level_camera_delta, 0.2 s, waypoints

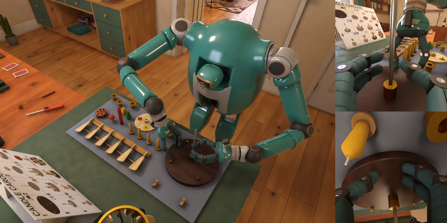R 31 802 601, 34 93 -14, 57 -9 81, 35, tips 0 -27 145, 12 25 147, -12 25 147. L 114 746 546, -99 2 11, 11 1 99, 25, tips 0 22 145, 12 -20 146, -12 -21 146. Base. Camera 850, 0 69 72, 100 0 0

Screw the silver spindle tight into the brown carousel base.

R499503501501500500503t500498501i500500500m500500500 L500499500500500500501t500500500i500500500m500499500 B500500500
